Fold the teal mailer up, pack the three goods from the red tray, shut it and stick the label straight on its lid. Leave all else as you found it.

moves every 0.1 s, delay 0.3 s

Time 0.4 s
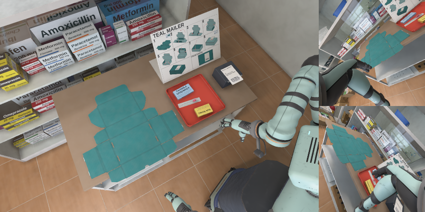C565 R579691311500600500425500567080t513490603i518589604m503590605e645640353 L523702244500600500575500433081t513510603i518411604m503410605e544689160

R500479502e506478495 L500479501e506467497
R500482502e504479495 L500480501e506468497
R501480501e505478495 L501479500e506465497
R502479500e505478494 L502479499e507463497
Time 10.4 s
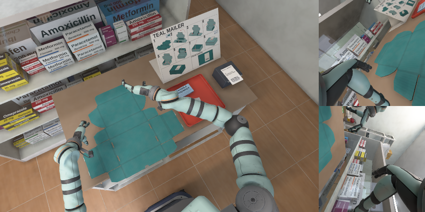C565 R475691369460543581411462476080t513490603i518589604m503590605e582685314 L416730320499597524505524403081t513510603i518411604m503410605e431715219

R526538489467516501500e504514492
R519527489475511501500e503510494
R513517491483507501500e501506496
R507508495492504500500
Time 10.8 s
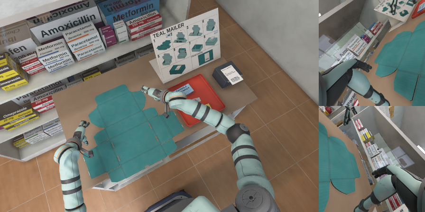C565 R495723368479592533417465544080t513490603i518589604m503590605e587695309 L416730320499597524505524403081t513510603i518411604m503410605e431715219

hold
hold
R500498499500500500500
hold
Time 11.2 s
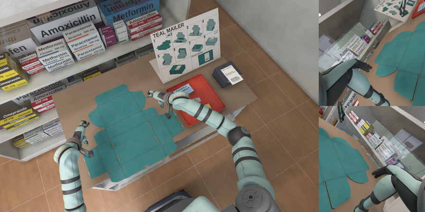C565 R499730365480597515423475558080t513490603i518589604m503590605e589698307 L416729321499597524505524403081t513510603i518411604m503410605e431715219

Rt500501500 Lt500499500
R501499499t500511503i500493502m500496501 L501500499t500489503i500507502m500504501
R501501499t500503501i500497501m500497500 L501502499t500497501i500503501m500503500
R500503499t500510502i500496501m500497500 L501504499t500490502i500504501m500503500
R500504498t500499499i500502499m500501499 L501505499t500502499i500498499m500499499
R500505498t500501500i500497500m500496500 L501505499t500499500i500503500m500504500
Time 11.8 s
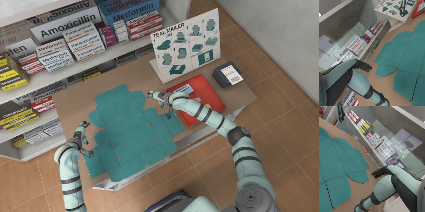C565 R499731365480597515423476559080t513494605i518586605m503588606e589699307 L416730321499597524505524403080t513506605i518414605m503412606e431715219

R500506499t500504501i500495501m500497500 L501506499t500496501i500505501m500503500
R501508499t500499500i500499500m500499500 L501508499t500501500i500501500m500501500
R501511498t500502499i500496500m500496500 L501511498t500498499i500504500m500504500
R500515497m500495500 L502516498500501500500m500505500
